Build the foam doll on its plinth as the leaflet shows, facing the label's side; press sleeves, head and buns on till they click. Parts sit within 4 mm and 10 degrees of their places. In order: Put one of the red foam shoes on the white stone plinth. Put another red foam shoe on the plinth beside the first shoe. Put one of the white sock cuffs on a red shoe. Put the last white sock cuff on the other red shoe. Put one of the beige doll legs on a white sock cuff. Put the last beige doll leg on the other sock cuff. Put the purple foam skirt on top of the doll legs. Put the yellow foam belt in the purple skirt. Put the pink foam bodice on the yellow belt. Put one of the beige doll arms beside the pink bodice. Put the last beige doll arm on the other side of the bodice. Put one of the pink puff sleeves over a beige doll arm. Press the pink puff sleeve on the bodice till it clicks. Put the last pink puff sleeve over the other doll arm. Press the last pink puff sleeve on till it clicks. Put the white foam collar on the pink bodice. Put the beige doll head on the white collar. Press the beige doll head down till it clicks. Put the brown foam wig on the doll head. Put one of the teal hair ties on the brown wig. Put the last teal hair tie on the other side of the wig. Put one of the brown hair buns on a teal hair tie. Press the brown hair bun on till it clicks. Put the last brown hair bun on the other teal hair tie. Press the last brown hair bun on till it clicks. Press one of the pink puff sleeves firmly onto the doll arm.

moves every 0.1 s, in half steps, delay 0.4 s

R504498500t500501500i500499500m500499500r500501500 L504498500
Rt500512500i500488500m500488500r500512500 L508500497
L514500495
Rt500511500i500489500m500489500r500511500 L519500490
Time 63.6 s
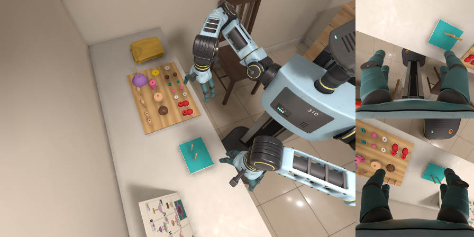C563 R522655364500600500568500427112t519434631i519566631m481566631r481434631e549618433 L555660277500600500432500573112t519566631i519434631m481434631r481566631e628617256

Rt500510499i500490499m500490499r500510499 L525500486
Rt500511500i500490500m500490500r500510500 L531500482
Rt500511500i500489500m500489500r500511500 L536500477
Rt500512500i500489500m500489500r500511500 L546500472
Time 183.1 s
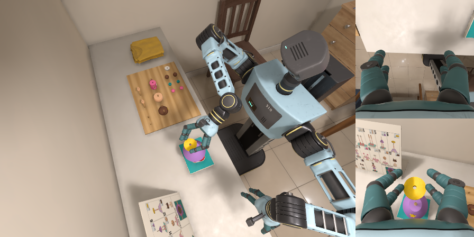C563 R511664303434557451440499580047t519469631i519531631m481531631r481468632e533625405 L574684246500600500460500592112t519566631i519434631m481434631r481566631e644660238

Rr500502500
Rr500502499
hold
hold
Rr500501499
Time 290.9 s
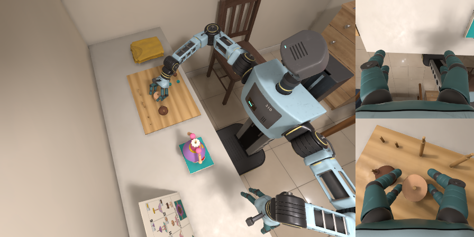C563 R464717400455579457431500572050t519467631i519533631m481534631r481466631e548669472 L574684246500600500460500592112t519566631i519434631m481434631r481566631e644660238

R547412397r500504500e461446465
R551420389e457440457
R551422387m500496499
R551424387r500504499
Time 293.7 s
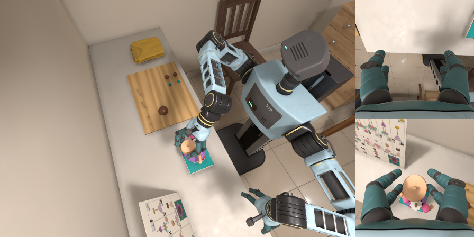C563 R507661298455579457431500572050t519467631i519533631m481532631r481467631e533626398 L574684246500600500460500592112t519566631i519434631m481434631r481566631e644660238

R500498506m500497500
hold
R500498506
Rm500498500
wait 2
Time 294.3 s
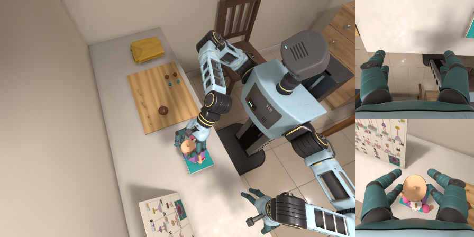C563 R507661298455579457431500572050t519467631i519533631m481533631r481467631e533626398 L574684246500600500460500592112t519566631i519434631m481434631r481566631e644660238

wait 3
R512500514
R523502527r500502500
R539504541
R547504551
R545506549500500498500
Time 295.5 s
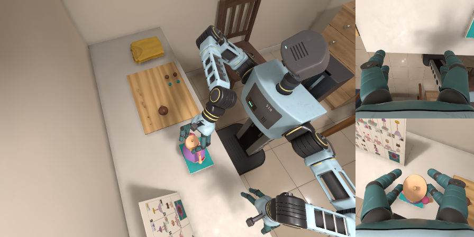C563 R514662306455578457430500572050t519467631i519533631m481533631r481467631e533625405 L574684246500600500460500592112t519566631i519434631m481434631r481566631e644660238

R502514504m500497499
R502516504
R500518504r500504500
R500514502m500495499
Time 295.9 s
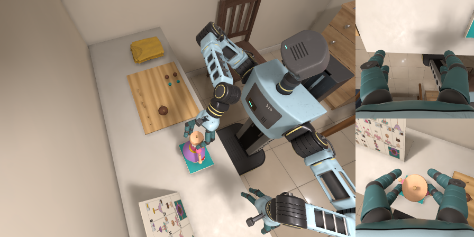C563 R516663308456579457430500572050t519467631i519533631m481534631r481466631e533624408 L574684246500600500460500592112t519566631i519434631m481434631r481566631e644660238

Rr500505500
hold
Rm500494500r500506499
R502500504r500507499
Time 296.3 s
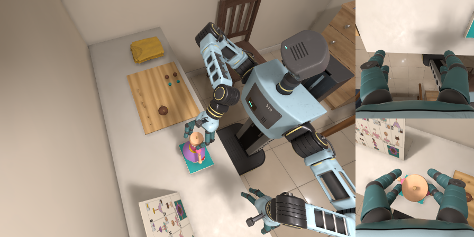C563 R516666308456579457431500572050t519467631i519533631m481535631r481465631e532625408 L574684246500600500460500592112t519566631i519434631m481434631r481566631e644660238

hold
Rm500493500r500508499
hold
Rt500490500i500510500m500504500r500497500
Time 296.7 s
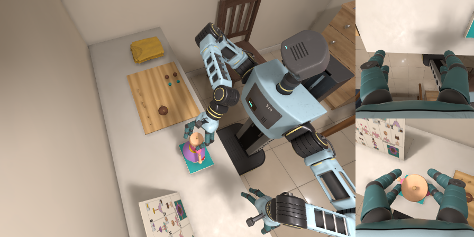C563 R516666308456579457430500572050t519467631i519533631m481535631r481465631e532625408 L574684246500600500460500592112t519566631i519434631m481434631r481566631e644660238

Rm500505500r500495500
Rm500506500r500494500
Rm500506500r500494500
hold
hold
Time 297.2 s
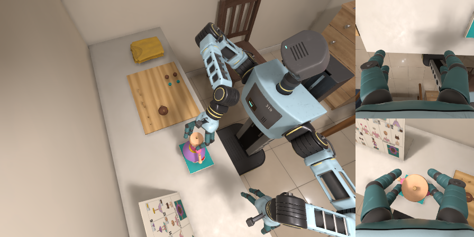C563 R516666308456579457431500572058t519463631i519536631m481536631r481464631e532625408 L574684246500600500460500592112t519566631i519434631m481434631r481566631e644660238

R502488502
R500466502e510490498
R502454502t500503500i500494500m500495500r500505500e512486498
R502452504t500514499i500478498m500479498r500521498e512488498
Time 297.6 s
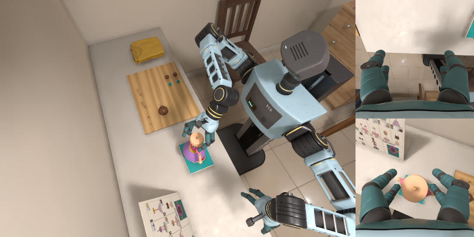C563 R516666308456579457430500572069t519457631i519542631m481542631r481458631e532625408 L574684246500600500460500592112t519566631i519434631m481434631r481566631e644660238

R502464504t500506500i500490500m500491500r500509500e508492498
Rt500499500i500503500m500502500r500498500
Rt500494500
hold
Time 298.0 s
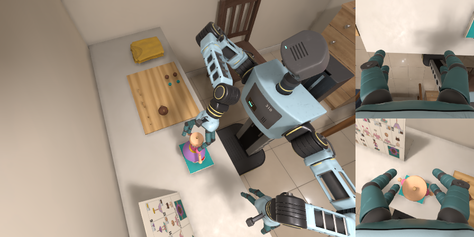C563 R516662308456579457430500572066t519459631i519540631m481541631r481460631e534623408 L574684246500600500460500592112t519566631i519434631m481434631r481566631e644660238

Rt500512500i500488500m500488500r500512500
Rt500512500i500488500m500488500r500512500
Rt500512500i500488500m500488500r500512500
Rt500503499i500495499m500495499r500506499
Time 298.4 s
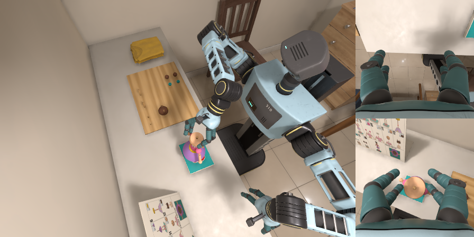C563 R516658308456579457431500572060t519461631i519537631m481537631r481463631e534623408 L574684246500600500460500592112t519566631i519434631m481434631r481566631e644660238

Rt500514496i500480494m500479493r500521493
Rt500505500i500495500m500495500r500504500
hold
Rt500505499i500492498m500492498r500508498
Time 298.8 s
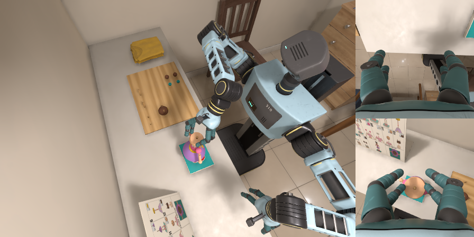C563 R516658308456579457430500572037t519473631i519527631m481526631r481474631e535623408 L574684246500600500460500592112t519566631i519434631m481434631r481566631e644660238

R502502502t500499501i500503501m500503501r500497501
R502508502i500503501
R502512502
R500516504r500496501
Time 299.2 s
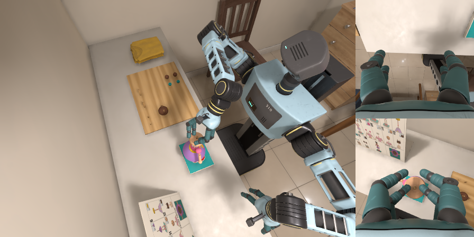C563 R516658308456579457430500572024t519479631i519519630m481519631r481481630e534623408 L574684246500600500460500592112t519566631i519434631m481434631r481566631e644660238

R500516504
R500520504
R500520504m500502500
R500520502r500498500
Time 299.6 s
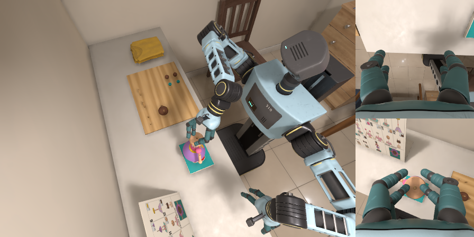C563 R516660308456579457430500572026t519479631i519521631m481520631r481480631e534623408 L574684246500600500460500592112t519566631i519434631m481434631r481566631e644660238

R500518502m500503501
R500514502r500498501
R500504502
R500492504m500503501
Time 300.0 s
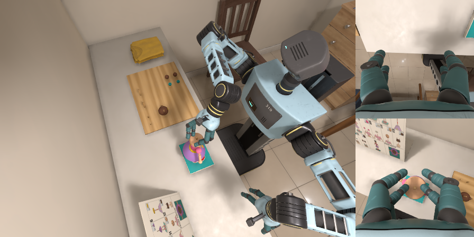C563 R517662308456579457430500572027t519479631i519521631m481520630r481479631e534624408 L574684246500600500460500592112t519566631i519434631m481434631r481566631e644660238

R500480502m500504501
R500466502m500503501r500498501
R502464504m500500501r500499500
R502474504m500499500r500501500
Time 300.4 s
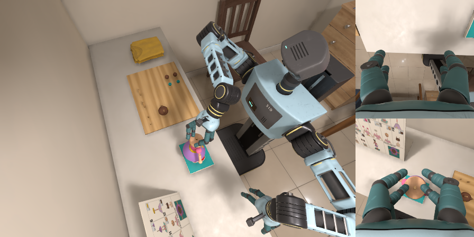C563 R516663308456579457430500572027t519479631i519521631m481521631r481479631e533624408 L574684246500600500460500592112t519566631i519434631m481434631r481566631e643660238

Rm500498499
hold
hold
hold
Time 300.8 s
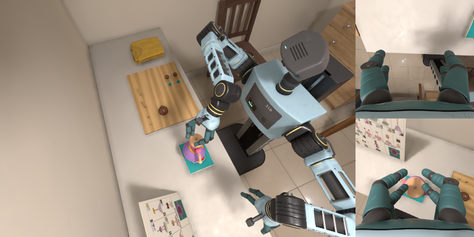C563 R516659308456579457430500572027t519479631i519521631m481523632r481477632e534623408 L574684246500600500460500592112t519566631i519434631m481434631r481566631e644660238

hold
hold
R498484514
R491472528
R478472559
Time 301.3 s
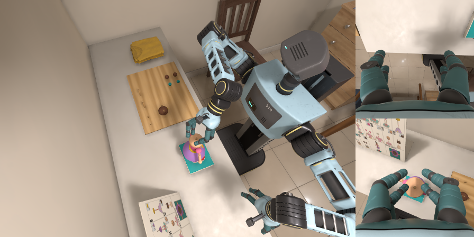C563 R516658308456579457431500572027t519479631i519521631m481521631r481479632e534623408 L574684246500600500460500592112t519566631i519434631m481434631r481566631e644660238

R463484593t500499500i500501500m500501500r500499499
R453502617e487524610
R444520628498500502500t500496500i500504500m500504500r500496500e489536622
R442542624498500504500e492548624
R443560616496500504500t500495500i500506500m500506500r500494500
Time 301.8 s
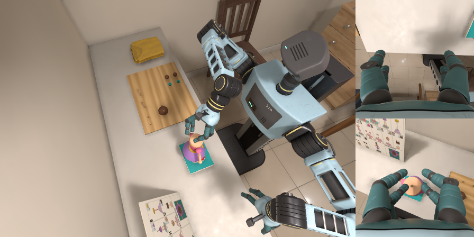C563 R514655313456579457430500572027t519478631i519521631m481521631r481479632e533624414 L574684246500600500460500592112t519566631i519434631m481434631r481566631e644660238

R443580606496500506500t500495500i500505500m500505500r500495500
R443594596494500506500t500495500i500506500m500505500r500494500
R445604590494500508500t500494500i500506500m500506500r500494500
R446608586494500508500t500495500i500506500m500506500r500494500
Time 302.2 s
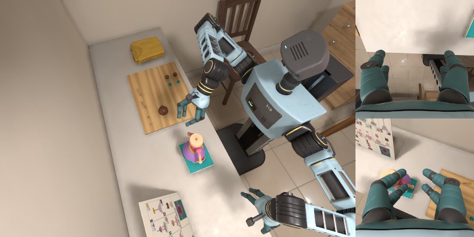C563 R506658332455577455430500572033t519475631i519525631m481525631r481476631e532630434 L574684246500600500460500592112t519566631i519434631m481434631r481566631e644660238

R448608585492502508500t500493500i500507500m500507500r500493500
R448608583492502508500
R448608583492502510500t500493500i500507500m500507500r500492500e538580573
R446608582494500510500m500506500r500494500e544572567
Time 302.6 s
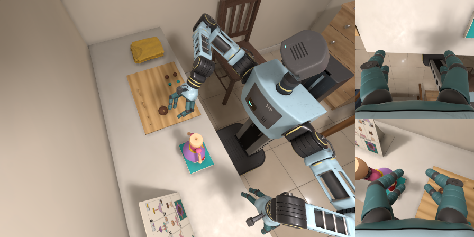C563 R496673347452574452430500571046t519469631i519531631m481531631r481469631e532644450 L574684246500600500460500592112t519566631i519434631m481434631r481566631e644660238

R448606583494500508500t500494500i500507500m500507500r500493500
R448604583494500508500t500495500i500506500m500506500r500495500
R450596579t500496500i500505500m500505500r500495500
R452588575496502506500r500497500
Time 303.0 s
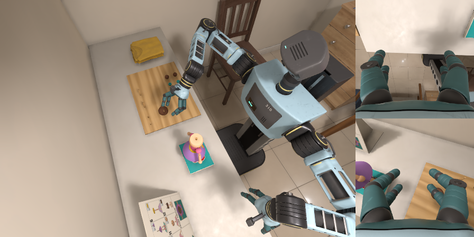C563 R486692361448569449430500572062t519461631i519538631m481538631r481461631e538657462 L574684246500600500460500592112t519566631i519434631m481434631r481566631e644660238

R460570563
R469552549
R483530530
R492514516
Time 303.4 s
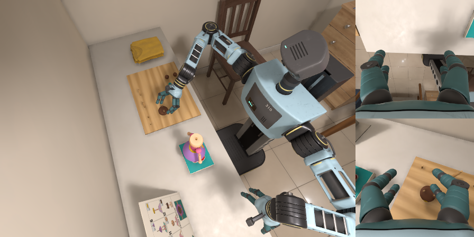C563 R478706372446565447430500571072t519456631i519544631m481544631r481456631e545666470 L574684246500600500460500592112t519566631i519434631m481434631r481566631e644660238

hold
hold
hold
hold
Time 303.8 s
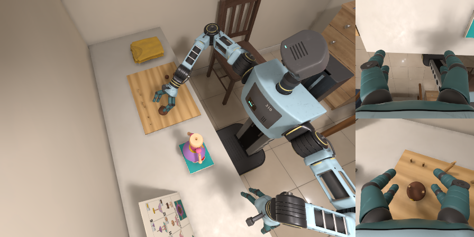C563 R473715380445564447431500572073t519456631i519544631m481545631r481455631e547669471 L574684246500600500460500592112t519566631i519434631m481434631r481566631e644660238

hold
R502498498
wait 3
R502498500
hold
